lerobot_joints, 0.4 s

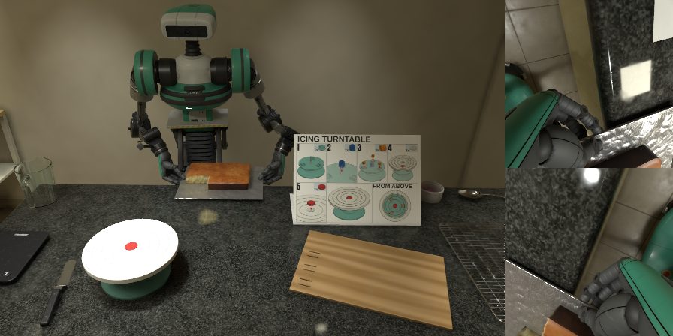R joints -14 14 -14 131 27 -74 133, 384 -49 10, 48 85 -24, 10 -32 -94, 0, tips 16 43 123, 21 58 125, 3 54 125, -13 51 122, -28 52 109. L joints -14 23 20 117 62 -81 107, 410 263 8, 46 -86 -23, -10 -30 95, 0, tips 19 -41 124, 27 -55 125, 5 -52 125, -12 -49 121, -28 -52 109. Torso joints 323. Base. Camera 1747 133 787, -88 6 -48, 7 100 0
{"right_j1.pos": -14.0, "right_j2.pos": 13.7, "right_j3.pos": -14.3, "right_j4.pos": 130.9, "right_j5.pos": 26.7, "right_j6.pos": -73.9, "right_j7.pos": 132.8, "right_grip.pos": 0, "right_thumb_x.pos": 15.9, "right_thumb_y.pos": 43.2, "right_thumb_z.pos": 122.9, "right_index_x.pos": 21.4, "right_index_y.pos": 57.5, "right_index_z.pos": 125.3, "right_middle_x.pos": 3.1, "right_middle_y.pos": 53.9, "right_middle_z.pos": 125.4, "right_ring_x.pos": -12.6, "right_ring_y.pos": 51.2, "right_ring_z.pos": 121.7, "right_little_x.pos": -27.7, "right_little_y.pos": 52.2, "right_little_z.pos": 109.4, "left_j1.pos": -13.6, "left_j2.pos": 23.5, "left_j3.pos": 19.6, "left_j4.pos": 116.8, "left_j5.pos": 61.6, "left_j6.pos": -80.7, "left_j7.pos": 106.8, "left_grip.pos": 0, "left_thumb_x.pos": 18.8, "left_thumb_y.pos": -40.6, "left_thumb_z.pos": 123.9, "left_index_x.pos": 27.0, "left_index_y.pos": -54.8, "left_index_z.pos": 125.5, "left_middle_x.pos": 4.5, "left_middle_y.pos": -51.6, "left_middle_z.pos": 124.5, "left_ring_x.pos": -12.4, "left_ring_y.pos": -48.7, "left_ring_z.pos": 120.9, "left_little_x.pos": -27.9, "left_little_y.pos": -51.7, "left_little_z.pos": 109.5, "t1.pos": 323.1, "forward.pos": 0.0, "left.pos": 0.0, "turn_left.pos": 0.0}

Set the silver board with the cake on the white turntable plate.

{"right_j1.pos": -11.5, "right_j2.pos": 13.9, "right_j3.pos": -12.4, "right_j4.pos": 134.2, "right_j5.pos": 28.3, "right_j6.pos": -79.0, "right_j7.pos": 134.1, "right_grip.pos": 0, "right_thumb_x.pos": 17.4, "right_thumb_y.pos": 70.5, "right_thumb_z.pos": 108.8, "right_index_x.pos": 20.0, "right_index_y.pos": 40.0, "right_index_z.pos": 117.5, "right_middle_x.pos": 4.1, "right_middle_y.pos": 45.3, "right_middle_z.pos": 121.2, "right_ring_x.pos": -11.6, "right_ring_y.pos": 45.3, "right_ring_z.pos": 118.9, "right_little_x.pos": -27.7, "right_little_y.pos": 52.4, "right_little_z.pos": 108.7, "left_j1.pos": -11.6, "left_j2.pos": 24.8, "left_j3.pos": 19.8, "left_j4.pos": 120.3, "left_j5.pos": 61.7, "left_j6.pos": -83.7, "left_j7.pos": 111.2, "left_grip.pos": 0, "left_thumb_x.pos": 14.2, "left_thumb_y.pos": -70.0, "left_thumb_z.pos": 109.8, "left_index_x.pos": 19.2, "left_index_y.pos": -36.3, "left_index_z.pos": 116.7, "left_middle_x.pos": 4.9, "left_middle_y.pos": -43.4, "left_middle_z.pos": 119.8, "left_ring_x.pos": -11.3, "left_ring_y.pos": -43.2, "left_ring_z.pos": 118.0, "left_little_x.pos": -27.6, "left_little_y.pos": -52.1, "left_little_z.pos": 109.4, "t1.pos": 323.3, "forward.pos": 0.0, "left.pos": 0.0, "turn_left.pos": 0.0}
